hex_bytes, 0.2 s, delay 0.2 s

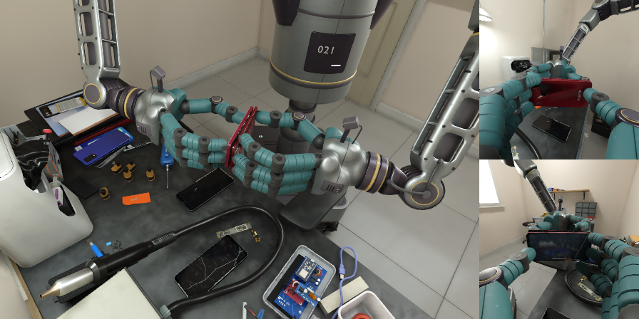R -8 434 515, 93 5 -35, -36 0 -93, 116, tips 0 -69 232, 37 76 235, 0 75 235, -37 52 233. L 58 419 488, -94 -4 34, 34 -7 94, 118, tips 0 71 232, 37 -50 233, 0 -76 235, -37 -76 234. Camera 646, 3 71 71, 100 -5 0

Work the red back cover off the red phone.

7B786F7A37C26FC83E7F58008008008008008008008008008008008007F584670772877E8D97C6800800800800800800800800800800800800
